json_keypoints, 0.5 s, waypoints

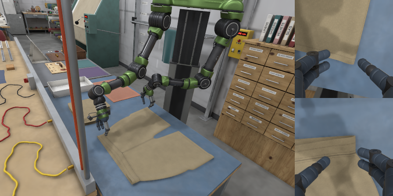R 620 -397 57, 1 1 -100, -60 -80 -1, 48, tips 0 -33 145, 12 32 146, -12 32 146. L 218 -226 57, 1 2 -100, -48 -88 -2, 48, tips 0 33 146, 12 -32 147, -12 -32 147. Base. Camera 1359 -1 737, -86 -17 -47, -24 97 8
{"right": {"points": [619.2, -398.4, 176.7, 640.3, -370.4, 57.1, 599.6, -424.3, 56.4], "thumb": [0.0, -33.0, 145.5], "index": [11.5, 31.6, 146.4], "middle": [-11.5, 31.6, 146.4]}, "left": {"points": [216.6, -228.4, 177.2, 201.5, -255.9, 56.5, 234.2, -196.4, 58.0], "thumb": [0.0, 33.2, 145.6], "index": [11.5, -31.8, 146.7], "middle": [-11.5, -31.8, 146.7]}, "base": [0.0, 0.0, 0.000]}

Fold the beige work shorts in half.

{"right": {"points": [616.5, -408.2, 137.4, 639.0, -378.5, 18.3, 597.9, -433.0, 16.5], "thumb": [0.0, -33.6, 145.6], "index": [11.5, 32.0, 146.4], "middle": [-11.5, 32.0, 146.4]}, "left": {"points": [222.4, -239.4, 137.0, 209.3, -263.7, 15.3, 243.2, -204.9, 18.9], "thumb": [0.0, 32.7, 145.8], "index": [11.5, -31.6, 146.7], "middle": [-11.5, -31.6, 146.7]}, "base": [0.1, -0.1, 0.000]}
